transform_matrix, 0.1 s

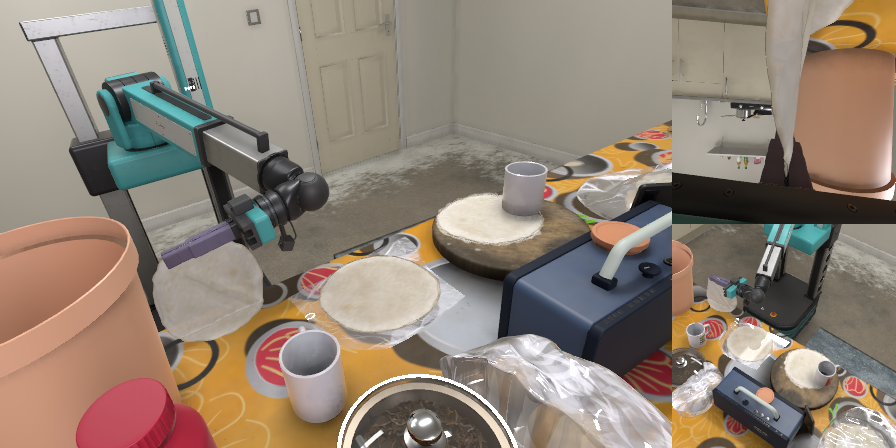R 702 -47 905, 3 -99 -11, 100 2 8, 2. Camera 1330 -21 1246, -79 35 -50, 47 87 -12
matrix: 0.077 0.996 0.034 0.702 0.115 0.025 -0.993 -0.047 -0.990 0.080 -0.112 0.905; gripper: 0.002

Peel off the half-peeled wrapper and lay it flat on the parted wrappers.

matrix: 0.046 0.998 0.034 0.709 0.095 0.030 -0.995 -0.046 -0.994 0.049 -0.094 0.913; gripper: 0.001
